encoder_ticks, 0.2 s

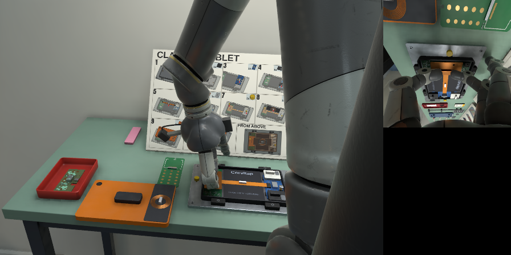R joints 2 15 2 124 -34 56 26, 468 -64 31, -7 -24 -97, 90 -44 4, 16, tips 0 -22 158, 30 95 176, 0 17 161, -30 104 173. Torso joints 666. Base. Camera -76 219 476, 82 -33 -46, -37 -93 2
2069,2214,2072,3455,1659,2680,2344,16,0,-22,158,30,95,176,0,17,161,-30,104,173,666,0,0,2048

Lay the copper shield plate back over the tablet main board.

2069,2214,2072,3455,1659,2682,2343,23,0,-26,158,30,95,176,0,21,161,-30,106,172,667,0,0,2048
